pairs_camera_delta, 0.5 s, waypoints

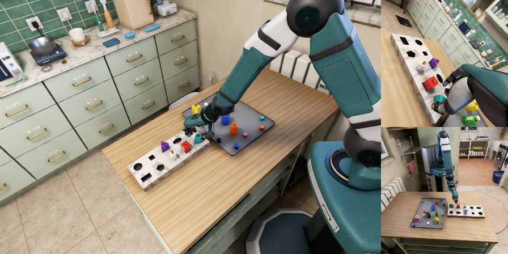R 19 40 917, 10 66 74, -87 -30 38, 30, tips 15 16 124, 15 78 125, 6 43 74. Base. Camera 1550, -9 -69 -72

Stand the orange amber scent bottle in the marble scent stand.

position x=+170 y=-66 z=+61 rotation rx=+1.3 ry=+16.0 rz=+15.6 grip=-1 thumb thumb_x=+0 thumb_y=+0 thumb_z=+0 index index_x=+0 index_y=+0 index_z=+0 middle middle_x=+0 middle_y=+0 middle_z=+0 | base forward=+0 left=+0 turn_left=+0.0
